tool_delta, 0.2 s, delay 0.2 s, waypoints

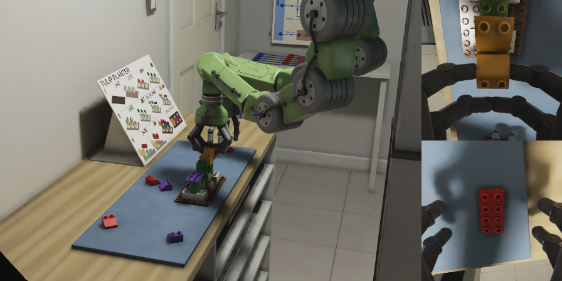R 52 683 1865, 0 100 0, 44 0 90, 100, tips 18 -58 146, 18 58 147, -18 57 146, -18 -58 147. L 10 634 1639, 0 100 -1, -96 0 26, 25, tips 19 21 131, 18 -20 131, -18 -5 125, -18 7 126. Base. Camera 724, 0 34 94, 100 -1 0

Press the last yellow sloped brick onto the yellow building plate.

R500501507500500500474t500509500i500481495m500482493r500517496 L501499503500500500485t500487494i500524486m500507496r500492495 B500499500
